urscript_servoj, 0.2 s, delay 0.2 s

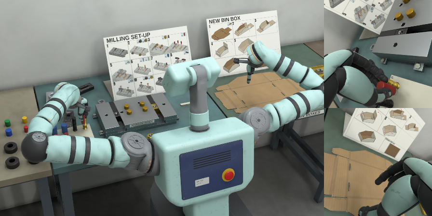R joints 149 118 -99 133 -140 123 -148, 419 -390 202, 1 0 -100, 81 -58 1, 29, tips 13 11 104, 13 68 105, 5 36 62. L joints 120 114 -95 124 121 -60 18, 479 325 113, 0 1 -100, -84 53 0, 9, tips 13 -28 104, 20 -48 105, 5 -49 105. Torso joints 115. Base. Camera -820 530 1135, 74 -31 -60, -36 -93 4
servoj([2.6029, 2.0673, -1.7269, 2.3300, -2.4406, 2.1467, -2.5826]) # right
rq_move(163) # right
set_thumb([0.013, 0.011, 0.104]) # right
set_index([0.013, 0.068, 0.105]) # right
set_middle([0.005, 0.036, 0.062]) # right
servoj([2.0884, 1.9857, -1.6555, 2.1696, 2.1181, -1.0428, 0.3126]) # left
rq_move(228) # left
set_thumb([0.013, -0.028, 0.104]) # left
set_index([0.020, -0.048, 0.105]) # left
set_middle([0.005, -0.049, 0.105]) # left
set_torso([0.115])
set_base([0.000, 0.000, 0.0000])

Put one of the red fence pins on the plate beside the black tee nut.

servoj([2.6022, 2.0691, -1.7285, 2.3308, -2.4397, 2.1439, -2.5814]) # right
set_middle([0.005, 0.037, 0.062]) # right
servoj([2.2157, 1.6612, -1.6473, 2.2448, 1.7793, -1.2575, 1.3046]) # left
rq_move(255) # left
set_thumb([0.013, -0.041, 0.100]) # left
set_index([0.019, -0.043, 0.103]) # left
set_middle([0.005, -0.042, 0.102]) # left
set_base([0.000, 0.000, 0.0002])
